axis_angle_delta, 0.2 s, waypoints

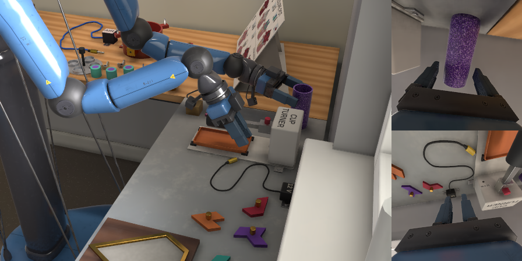R 603 -57 131, 54 0 -84, 1 100 1, 24. L 704 246 102, 95 -26 -17, 26 97 0, 82. Base. Camera 788 -1021 820, -25 79 -57, 95 30 0

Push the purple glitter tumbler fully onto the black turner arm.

right position: 0.0 0.0 0.0
left position: 0.9 -0.2 -0.1; rotation: 0.24 0.82 0.52 0.1
base: 0.0 0.0 0.0
